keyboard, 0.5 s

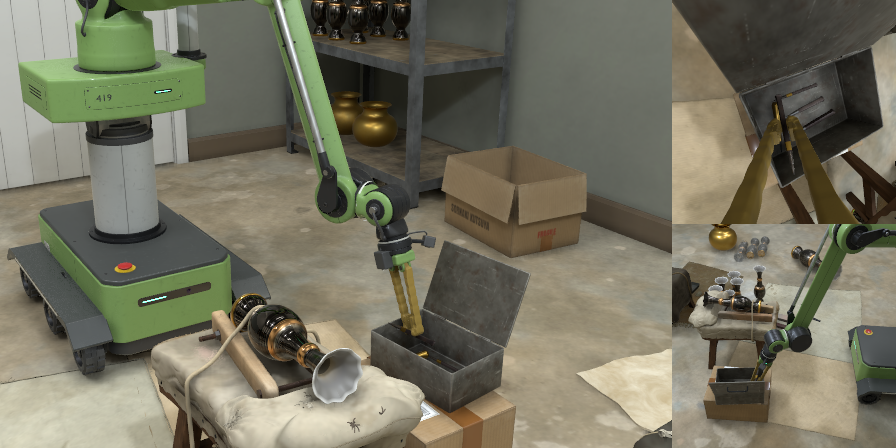R 161 795 1504, 23 95 -23, 50 -31 -81, 8. Camera 1026, 0 36 93, 100 -1 0

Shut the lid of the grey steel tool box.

> f1 z13
